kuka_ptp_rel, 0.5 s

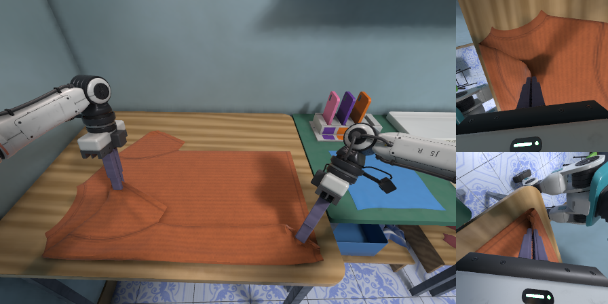R joints 80 43 -100 81 -58 80 -21, 410 -167 837, -43 40 -81, -65 48 58, 4. L joints 75 37 -73 60 81 -103 112, 525 324 864, -24 0 -97, 97 1 -24, 3. Torso joints 356. Base. Head 2 42. Camera 154 3 1332, 74 3 -67, 4 -100 0

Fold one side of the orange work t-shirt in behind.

R: PTP_REL {A1 -0.96, A2 -1.70, A3 -0.07, A4 -3.84, A5 1.49, A6 1.25, A7 0.70}
R: GRIP(1.1)
L: PTP_REL {A1 0.33, A2 -7.81, A3 -1.40, A4 -15.46, A5 -2.01, A6 1.54, A7 -7.27}
L: GRIP(0.0)
